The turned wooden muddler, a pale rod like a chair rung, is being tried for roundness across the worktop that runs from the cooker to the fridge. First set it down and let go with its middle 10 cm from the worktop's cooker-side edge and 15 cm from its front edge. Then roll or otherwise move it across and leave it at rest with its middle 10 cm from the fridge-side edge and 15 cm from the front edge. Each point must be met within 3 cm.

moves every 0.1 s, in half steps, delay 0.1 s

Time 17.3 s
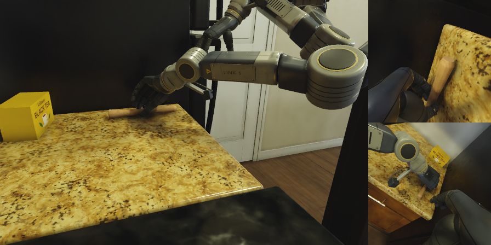C521 R527523454500600500405500468096t515488623i521606624m504606625r487607622l472604602e590508412 L471557433437577496522512403012t515468624i521441625m504441625r487446622l472444609e572517367

hold
hold
Lm500503499
hold
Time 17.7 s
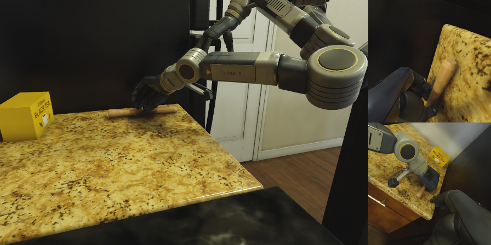C521 R527523454500600500405500468096t515488623i521606624m504606625r487607622l472604602e590508412 L471557433437577496522513403013t514469624i521442625m504441625r487446622l472444609e572518367

L504498498
hold
hold
hold
Lt500495499i500503499m500502499
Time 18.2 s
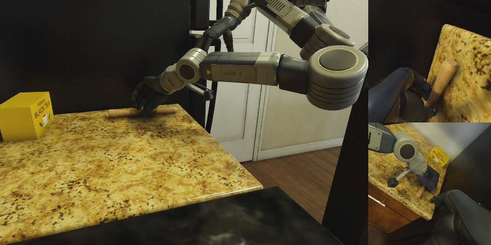C521 R527523454500600500405500468096t515488623i521606624m504606625r487607622l472604602e590508412 L471557433437577496522513403013t514469624i521442625m504441625r487446622l472444609e572518367

Lt501500500i500500501m500501500
Lt500501500i500498500m500498500r500498500l500498500
Lt500502500i500497500m500497500r500497500l500497500
L502498500t500503500i500496500m500496500r500495500l500495500
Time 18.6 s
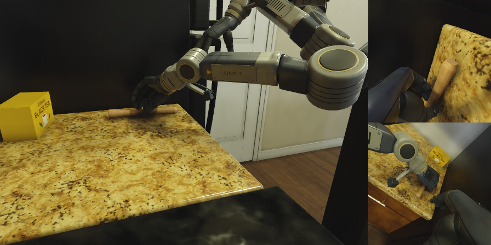C521 R527523454500600500405500468096t515488623i521606624m504606625r487607622l472604602e590508412 L472557433437577496522513403016t514471624i521440625m504439625r487445622l472443609e572518367

Lt500507500i500492500m500492500r500489500l500493500
Lt500504500i500493500l500488500
Lt501502500i500495500r500490500l500491500
Lr500495500l500493500
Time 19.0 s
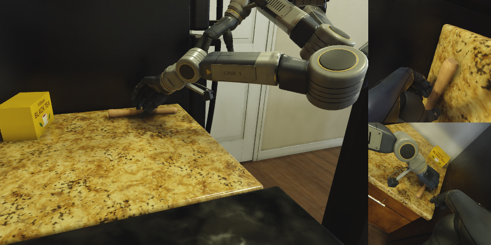C521 R527523454500600500405500468096t515488623i521606624m504606625r487607622l472604602e590508412 L471557433437577496522513403029t514476624i521432625m504432625r487434622l472432609e572518367

Li500499500
L504490500t501505500i500494500m500495500r500494500l500494500
L504474498t501506500
L504454494t500507500i500493500m500493500r500494500l500494500e493478485
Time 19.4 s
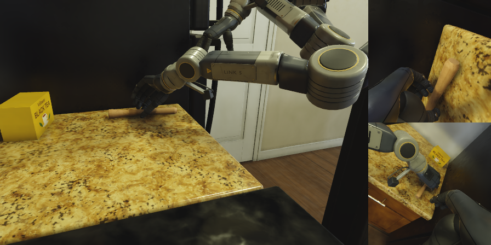C521 R527523454500600500405500468096t515488623i521606624m504606625r487607622l472604602e590508412 L472556433437577496522513403035t515478624i521428626m504428625r487427622l472425609e572517367

L505440492t500507500i500494500m500493500r500494500l500494500e491468481
L512436479498498500500t500506500i500494500m500494500r500494500l501494500
L523440460500492500500t500512500i500488500m500488500r500487500l501490500
L533450438500488500500t500519500i500481500m500481500r500482500l501486497
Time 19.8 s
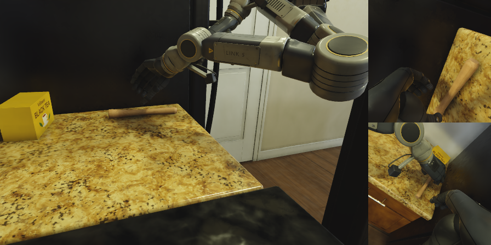C521 R527523454500600500405500468096t515488623i521606624m504606625r487607622l472604602e590508412 L473544429436577494523512403051t515486624i521420626m504420625r487419622l472417610e571512362

L542462421500486500500t500522499i500480500m500477500r500476499l500484494
L544474417500486500500t500517498i500486499m500483500l499486493
L542484423500486500500i500492498e539506439
L532492440500488498500r500498500l499494497e532500452
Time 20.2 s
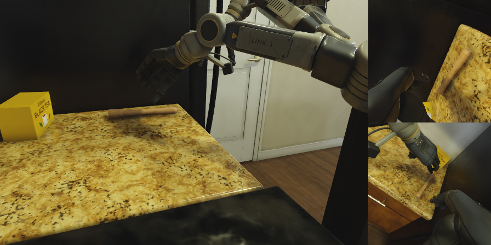C521 R527523454500600500405500468096t515488623i521606624m504606625r487607622l472604602e590508412 L481536412437577488533513406096t515510623i521398625m504395626r487394621l473401605e578512347

L523496460498492498500l499495498e522502472
L514496477t500501500
L507498492500498500500
hold
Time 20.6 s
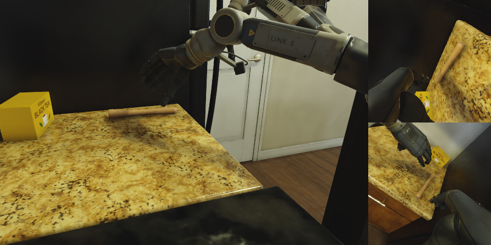C521 R527523454500600500405500468096t515488623i521606624m504606625r487607622l472604602e590508412 L486535403438577485538512408096t515512623i521399626m504394625r487393622l472396602e584513339

hold
hold
hold
hold
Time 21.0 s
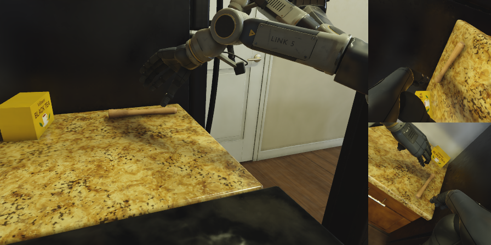C521 R527523454500600500405500468096t515488623i521606624m504606625r487607622l472604602e590508412 L486535403438577485538512408096t515512623i521399626m504394625r487393622l472395602e584513339

L502500502
hold
hold
L502498502
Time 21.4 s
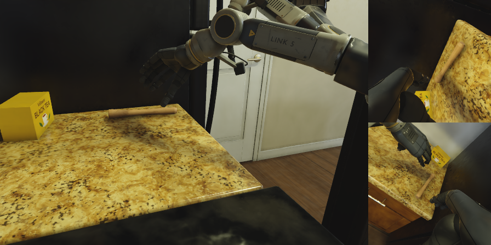C521 R527523454500600500405500468096t515488623i521606624m504606625r487607622l472604602e590508412 L486535403438577485538512408096t515512623i521399626m504394625r487393622l472395602e584513339

hold
hold
hold
hold
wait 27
done
